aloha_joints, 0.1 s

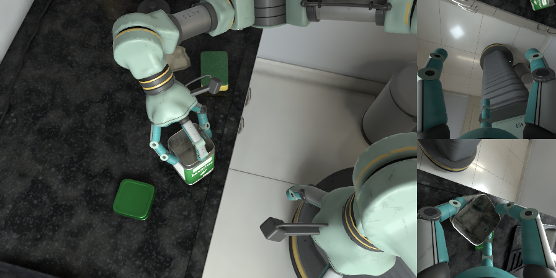R joints 50 53 -31 76 -126 128 115, 496 -349 127, -7 61 -79, 82 48 31, 65, tips 0 -50 147, 23 13 144, -38 25 146. L joints 111 3 -84 83 -113 123 -50, 448 -66 334, 0 0 -100, 0 -100 0, 142, tips 0 82 147, 71 -41 147, -71 -41 147. Torso joints 398. Camera 625 -69 880, -20 -35 -92, -86 51 -1
[1.939, 0.046, -1.462, 1.444, -1.967, 2.153, -0.870, 1.00, 0.000, 0.082, 0.147, 0.071, -0.041, 0.147, -0.071, -0.041, 0.147, 0.873, 0.920, -0.547, 1.328, -2.205, 2.241, 2.004, 0.46, 0.000, -0.050, 0.147, 0.023, 0.013, 0.144, -0.038, 0.025, 0.146, 0.398]

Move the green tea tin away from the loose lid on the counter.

[1.940, 0.046, -1.461, 1.445, -1.967, 2.153, -0.869, 1.00, 0.000, 0.082, 0.147, 0.071, -0.041, 0.147, -0.071, -0.041, 0.147, 0.854, 0.916, -0.567, 1.336, -2.198, 2.230, 1.962, 0.35, 0.000, -0.037, 0.145, 0.022, 0.013, 0.143, -0.027, 0.010, 0.143, 0.398]
